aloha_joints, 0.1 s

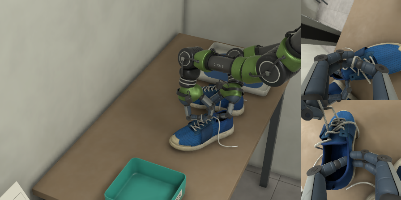R joints -11 8 57 56 -81 12, 486 16 55, 37 55 -75, 83 -56 0, 1, tips 0 -10 128, 12 7 129, -12 9 130. L joints -18 22 56 -17 -83 -147, 477 112 108, -61 10 -78, 76 35 -55, 0, tips 0 -1 126, 12 -1 130, -12 -2 130. Torso joints 822. Base. Camera 23 1438 1213, 37 -72 -59, -89 -45 -1
[-0.313, 0.389, 0.969, -0.297, -1.441, -2.563, 0.00, 0.000, -0.001, 0.126, 0.012, -0.001, 0.130, -0.012, -0.002, 0.130, -0.192, 0.146, 0.994, 0.973, -1.419, 0.206, 0.01, 0.000, -0.010, 0.128, 0.012, 0.007, 0.129, -0.012, 0.009, 0.130, 0.822, 0.000, 0.000, 0.000]

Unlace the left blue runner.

[-0.291, 0.408, 1.035, -0.296, -1.518, -2.610, 0.00, 0.000, -0.011, 0.118, 0.012, 0.010, 0.123, -0.012, 0.009, 0.123, -0.194, 0.148, 0.971, 0.976, -1.402, 0.185, 0.00, 0.000, 0.005, 0.118, 0.012, -0.004, 0.123, -0.012, -0.004, 0.123, 0.822, 0.000, 0.000, 0.000]
